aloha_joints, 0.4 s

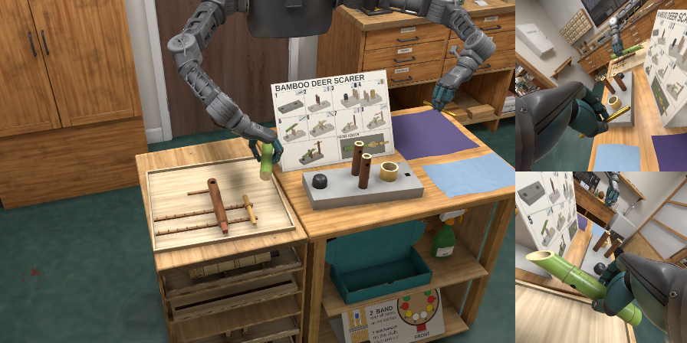R joints 70 33 -74 57 115 -66 -71, 652 -173 871, 2 12 -99, 14 98 12, 29, tips 15 25 124, 20 69 125, 3 69 125, -12 69 121. L joints 61 73 -61 83 121 -61 -59, 569 405 960, 11 -16 -98, -54 82 -19, 5, tips 15 -37 124, 24 -56 126, 6 -57 126, -10 -43 56. Torso joints 387. Base. Camera 1985 -346 1786, -81 9 -58, 12 99 -2
[1.072, 1.275, -1.073, 1.457, 2.120, -1.056, -1.037, 0.05, 0.015, -0.037, 0.124, 0.024, -0.056, 0.126, 0.006, -0.057, 0.126, -0.010, -0.043, 0.056, 1.226, 0.582, -1.290, 0.988, 2.002, -1.157, -1.244, 0.30, 0.015, 0.025, 0.124, 0.020, 0.069, 0.125, 0.003, 0.069, 0.125, -0.012, 0.069, 0.121, 0.387, 0.000, 0.000, 0.000]

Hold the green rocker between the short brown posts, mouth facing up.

[1.073, 1.275, -1.072, 1.456, 2.120, -1.057, -1.037, 0.00, 0.017, -0.052, 0.119, 0.023, -0.049, 0.123, 0.005, -0.050, 0.123, -0.010, -0.043, 0.056, 1.266, 0.624, -1.289, 1.117, 1.958, -1.078, -0.982, 0.15, 0.015, 0.060, 0.110, 0.020, 0.048, 0.118, 0.004, 0.059, 0.121, -0.013, 0.064, 0.120, 0.387, 0.000, 0.000, 0.000]
